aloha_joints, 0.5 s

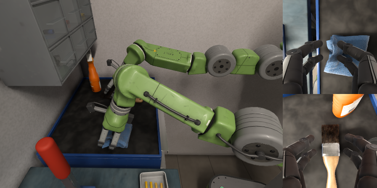R joints -4 59 18 24 153 79 -105, 845 -162 53, 56 -3 -83, -5 -100 1, 64, tips 18 -40 147, 18 39 146, -18 40 147, -18 -40 146. L joints -9 43 38 30 138 110 -107, 752 119 60, 36 6 -93, 18 -98 0, 30, tips 18 23 146, 18 -23 147, -18 -23 146, -18 25 147. Torso joints 639. Camera 561 414 502, 18 -77 -61, -98 -22 -1
[-0.163, 0.749, 0.660, 0.528, 2.402, 1.913, -1.868, 0.24, 0.018, 0.023, 0.146, 0.018, -0.023, 0.147, -0.018, -0.023, 0.146, -0.018, 0.025, 0.147, -0.069, 1.024, 0.309, 0.425, 2.675, 1.378, -1.839, 0.50, 0.018, -0.040, 0.147, 0.018, 0.039, 0.146, -0.018, 0.040, 0.147, -0.018, -0.040, 0.146, 0.639]

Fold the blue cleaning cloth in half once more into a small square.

[-0.159, 0.774, 0.681, 0.509, 2.381, 1.955, -1.896, 0.23, 0.018, 0.022, 0.146, 0.018, -0.022, 0.147, -0.018, -0.023, 0.146, -0.018, 0.023, 0.147, -0.069, 1.024, 0.308, 0.425, 2.675, 1.378, -1.838, 0.51, 0.018, -0.040, 0.147, 0.018, 0.040, 0.146, -0.018, 0.040, 0.147, -0.018, -0.040, 0.146, 0.639]
